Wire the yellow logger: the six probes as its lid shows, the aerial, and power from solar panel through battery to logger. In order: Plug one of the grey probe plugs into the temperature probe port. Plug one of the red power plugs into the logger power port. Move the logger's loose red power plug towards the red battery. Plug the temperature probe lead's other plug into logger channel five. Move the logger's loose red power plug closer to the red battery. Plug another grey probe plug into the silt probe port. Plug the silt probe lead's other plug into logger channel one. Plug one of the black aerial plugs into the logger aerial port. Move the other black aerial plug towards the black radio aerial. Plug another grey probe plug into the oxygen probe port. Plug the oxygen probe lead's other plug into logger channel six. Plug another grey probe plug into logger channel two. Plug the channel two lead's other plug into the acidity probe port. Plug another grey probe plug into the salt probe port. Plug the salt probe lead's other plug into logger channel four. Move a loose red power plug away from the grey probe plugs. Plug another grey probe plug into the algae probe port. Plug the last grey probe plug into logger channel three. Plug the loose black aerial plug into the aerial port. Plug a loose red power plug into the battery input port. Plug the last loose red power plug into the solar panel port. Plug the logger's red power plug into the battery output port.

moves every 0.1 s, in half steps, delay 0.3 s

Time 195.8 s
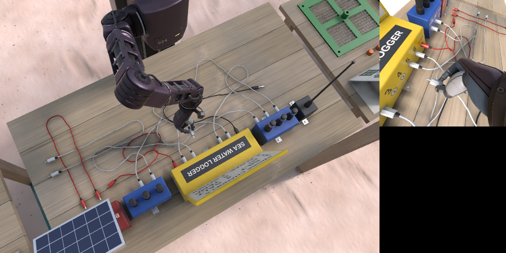C571 R518788343549585481416540462002t512528604i514549605m505537553r492536547l482535543e474697343

R507516487t503515495i503485494m500501500e491532489
R504510496t503509497i502491496
hold
Rt502509497i501490496
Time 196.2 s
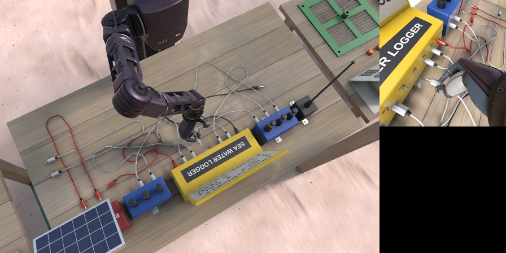C571 R523794337553584487422542454002t512528604i513548605m505537553r492536547l482535543e472704340

R500498502t501509497
hold
hold
R509502487504500502500
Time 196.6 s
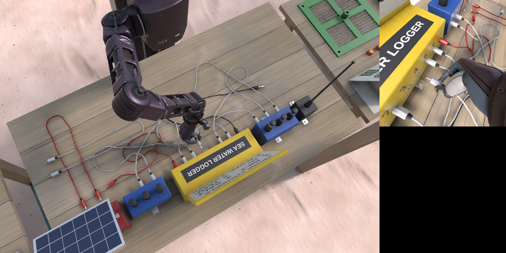C571 R524795336553584487421542455003t514528604i514549605m505538553r492536547l482535543e471707339

R514504475506500503500
R515504472506500503500
R510502483
R507500491
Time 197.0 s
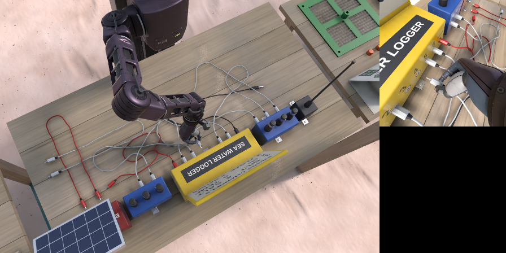C571 R524795335553584487421542455004t513528604i514549605m505538553r492536547l482535543e471707339

R505500493
R505500493
R505498493
hold
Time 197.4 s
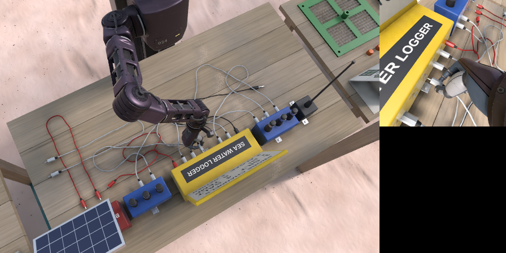C571 R526796331551585490421543456004t513528604i514549605m505538553r492536547l482535543e472708339

R504498498t502512497i501487496
Rt503514496i502485495
Rt503516494i503483493
Rt504519493i504481492
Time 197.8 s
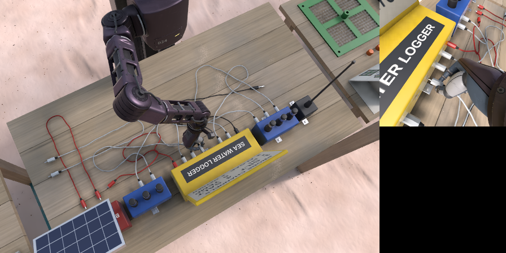C571 R527796330551585490421543456003t512528604i514549605m505538553r492536547l482535543e472708339

R506498497t505528486i506471484r500500501
R509498493t506534481i508466478
R513498489t507535480i508465477
R517498484e515494505
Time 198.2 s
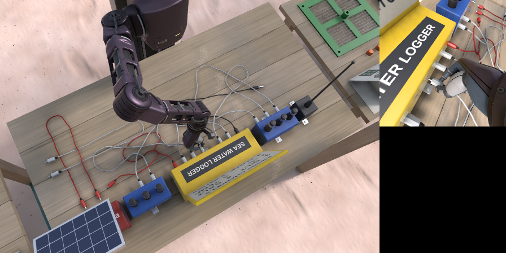C571 R527796330551585490421543456003t512528604i513549605m505538553r492536547l482535543e472708339

R521500488500498500500r500500499e536474517
R523498486e564444536
R522496480498500498500t508532482e566442542
Re543464528
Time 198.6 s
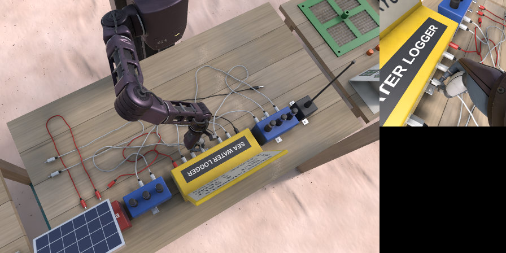C571 R528796328551586490421542457001t511530603i513550605m505538553r492536548l482535543e473709339

Rt509531482i509461476
hold
R513498487
hold
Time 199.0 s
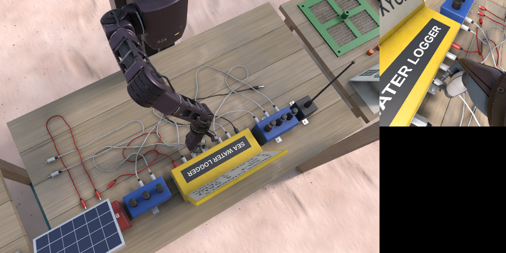C571 R529796328551586490420542457000t508533602i513552606m505538553r492536547l482535543e483699345

hold
R513496489
R515494490
hold
hold
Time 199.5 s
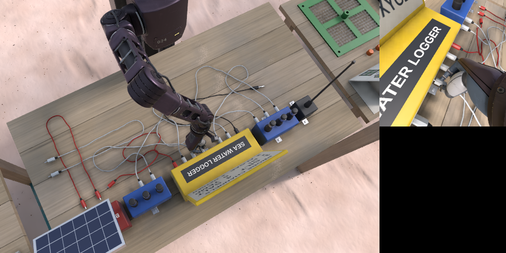C571 R529796327551586490420542457000t506534602i513553606m505538553r492536547l482535543e483699345

hold
R515496490t511529483i510458474
R517496490t511529482i510457472
Rt511529482
hold
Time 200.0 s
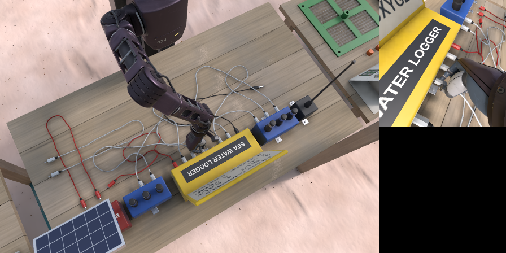C571 R529795327551586490420542457000t506535601i512554606m505538553r492536547l482535543e484699346

hold
R513498491
Rt508521488i507463482e496506496
Rt503508497i502486497
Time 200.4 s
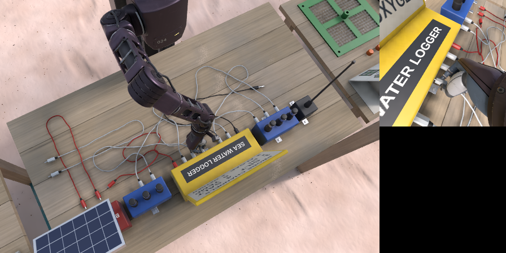C571 R530795327551586490420542457000t506537601i512556606m505538553r492536547l482535543e484699346

Rt500499500i500501500
Rt500497500i500503499
Rt501495500i500504499
Rt504489503i501501499m500498503r500499504l500500502
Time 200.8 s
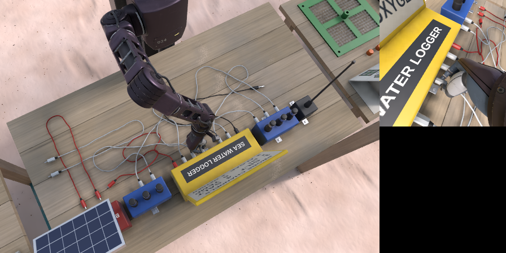C571 R530795327551586490420542457000t506537601i512556607m505538553r492536547l482535543e483699345

Rt505489503i501499499m500498506r500499503l500499503
Rt505492503i501497499m500498506r500498506l500498505
Rt503496502i500497500m500500505r500500503l500499503
Rt502498501i500496500m500501504r500500503
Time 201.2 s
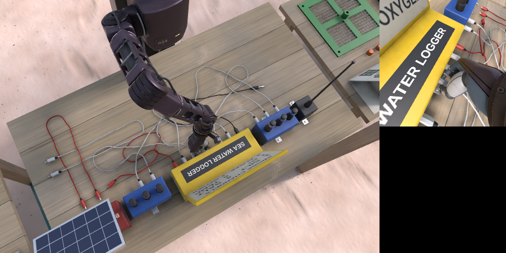C571 R532795326551585490421543456005t507531601i512561606m505538553r492536547l482535543e483700345

R500498504m500500502r500500502l500500501
Rt501499500i500496499m500500502l500500501
Ri500496499r500500502
Ri500495499r500499502l501500502
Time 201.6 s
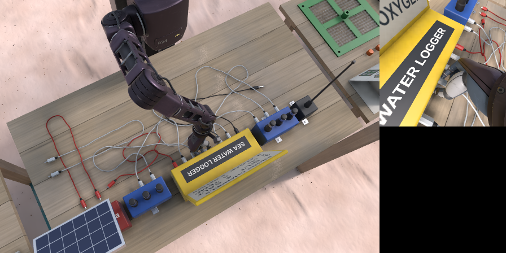C571 R532795326551585490421543456012t512523604i512560606m505536560r492535553l482533547e483700345

Ri500497499
R495500511t500504499i501494499r500499500e491504495
R486500521t501511497i502488497m500500498r500500498l500500499e481508490
R479502528t502517495i503482495m500500497l500500498e472512485
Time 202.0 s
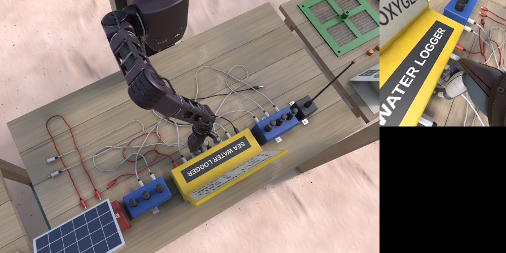C571 R531795326551585490421543456012t513522604i512559605m506536562r492534555l482533549e483699345

R477502530t502517494i503481493r500500497e468516483
R484500524t499491503i499503501m500500502r500500501l500500501e477512488
R490500517t497489502m500500502e487510493
Rt496489502i498505501e496502498
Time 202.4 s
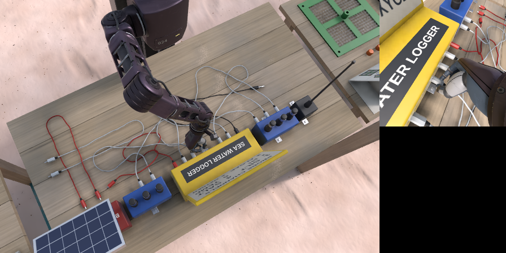C571 R529796329552585490421543456001t514531602i514553604m506536560r492534554l482533548e480701344

Rt498500501i499500501m500501501l500500501
Rt500506500i500495500
Ri501494500
Rt501507500i501493500
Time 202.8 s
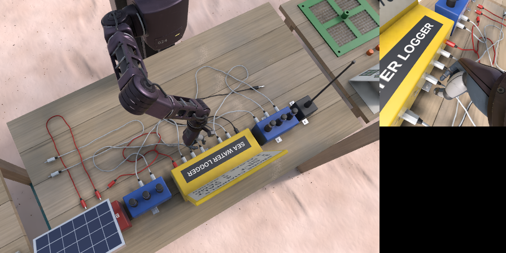C571 R527796331552585490421543456013t512521605i512556605m506536561r492533555l482533549e477702342

Rt500505500i501494500
Rt500505500i501494500
Rt500505500i500498500
hold
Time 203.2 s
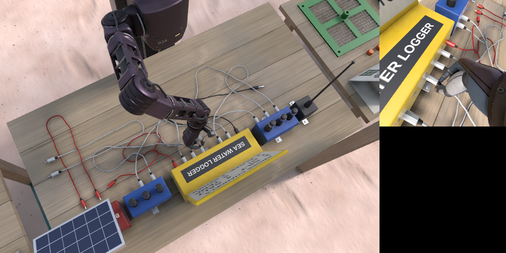C571 R527796331551585490421543456001t513530605i513549606m506537562r492534555l482533550e477702342

Rt501508497i502490496
Rt502516493i504480492m500500497r500500498l500500498
Rt503525488i505473487
Rr500500497l501500498
Ri505474487m500500497l501501498
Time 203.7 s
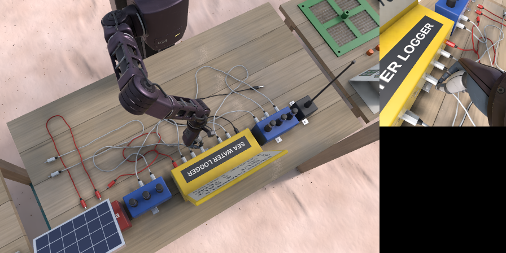C571 R527796331551585490421543456000t513532605i513548606m506537562r492534555l482533550e477702342

Rt502520491i504478490r500500498
Rt501514495i503483494m500500497r500500498l500500498
Rt500508497i501489496m500500497l500500498
Ri502489496m500500499r500501499l500500499
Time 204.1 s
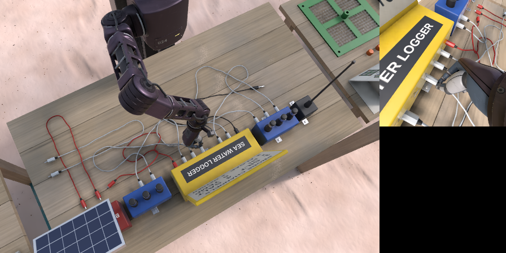C571 R527796331551585490421543456000t513534604i514546606m506537559r492533552l482533547e477702342

R506500499m500500501e500506498
R510500495i502488496m500500502r500501501l500500501e497514494
R515498490t501510497i502487496e495518492
R520498484t502511496i503485495e499520494
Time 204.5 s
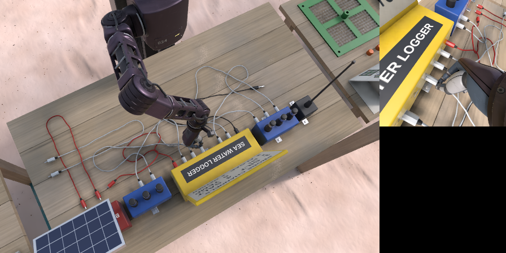C571 R527796331551585490421543456000t513533605i513547606m506537555r492534550l482534545e477702342

R526496479498500500500t502512496i503483494r499500500e499520494
R526496477t503512496i504481493m500500499r499500499e502518496
R524498478t503512495i504479492l500500499
Rt503512495i504477491
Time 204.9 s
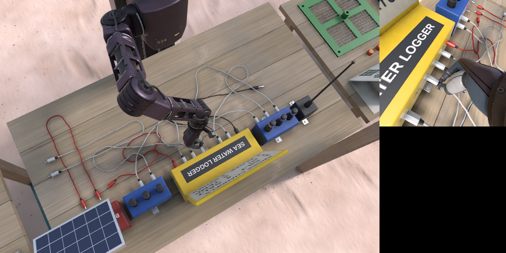C571 R527795331551586490421542457000t511534604i513549607m506537557r492534551l482534546e476705341

Rt503513495i504475491m500500499r500501499
Rt504513495i505474490r500501499
Rt504514494i505473489m500500499l500500499
R515500486498498498500t503509496i504477492e494506497
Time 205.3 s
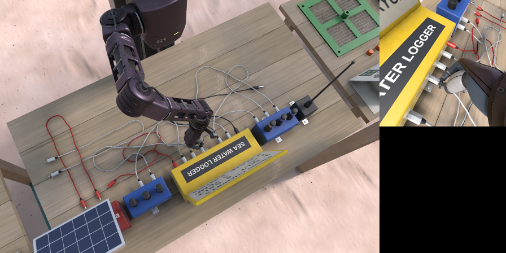C571 R528795330550586490420542457000t511538603i512552607m506537556r491534550l482534546e475707340

R506500497498500500500t503496499i502491496m500500503r500499502l501499502e485510493
R504500502t502484501i500504498m499500505r500499504l501498503e485512493
Rt501482502i500507498m500500503r500500504l501499505
R504488504t501483502i500508499m500500502
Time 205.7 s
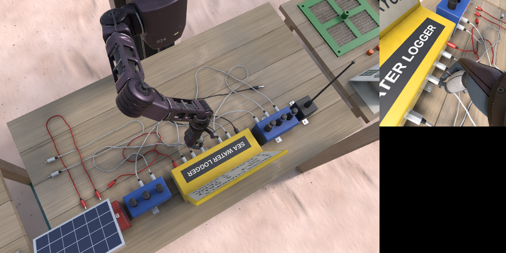C571 R528795330549586491420541457000t511538603i513552607m506537555r491535550l482534545e475707340

R497476506t500492501i500506499m500500502r500500502
R490460517t500498500
R485446530i500500499
R485444534i500498501m500500501r500499501e485452512
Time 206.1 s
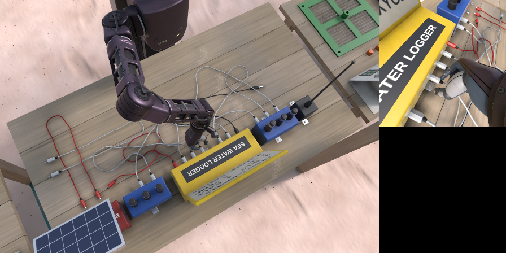C571 R528794331549586490420541457015t513520605i512559605m506537560r491535554l482533549e474708339

R487456529i500498501e491456513
R492476519
hold
hold
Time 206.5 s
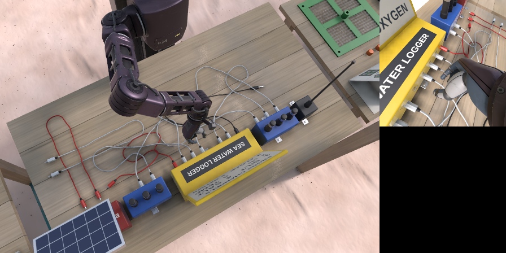C571 R525784335550586490420541457016t513520605i513560605m505537562r492534555l482533550e470701340

hold
B498499500
B492492500
B481481499
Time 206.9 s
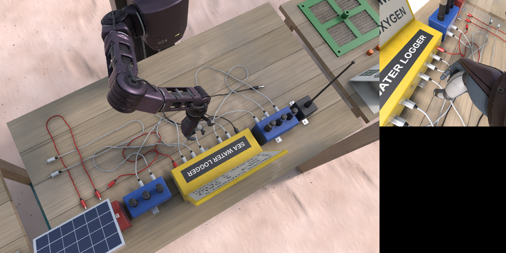C571 R524782337550586490420541457015t513520605i513559606m505537562r492534556l482533550e469698342

B470470499
B463462499
B460459499
B461461498
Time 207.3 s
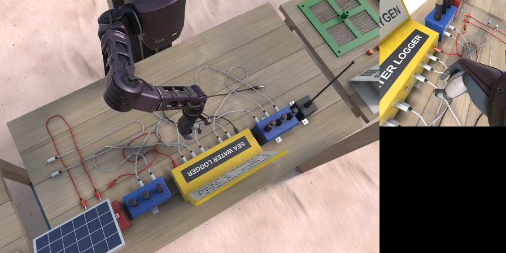C571 R519783339549587490419541457015t513520605i513559606m505537562r492534556l482533550e465698343

B468468498
B478478499
hold
hold
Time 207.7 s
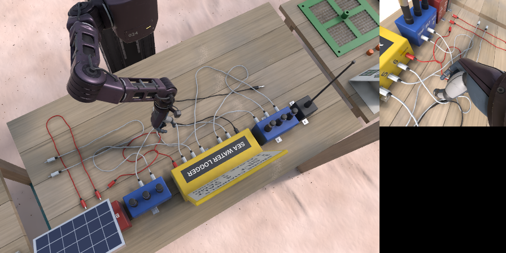C571 R495782345550586490420541457015t513520605i513559606m505537562r492534556l482533550e443698349

hold
hold
hold
hold
